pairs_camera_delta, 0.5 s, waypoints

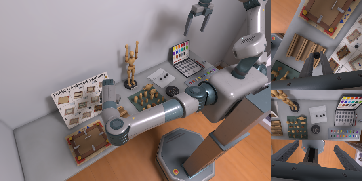R 377 -379 1044, -5 65 76, 89 -32 33, 128. L -172 134 1159, -4 64 76, -97 -22 14, 23. Base. Camera 1132, 5 -65 -76

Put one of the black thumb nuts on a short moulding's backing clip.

R: position x=+0 y=+0 z=+0 | L: position x=-152 y=+122 z=-109 rotation rx=+1.4 ry=-23.2 rz=-26.8 grip=-23 | base forward=+0 left=+0 turn_left=+0.0
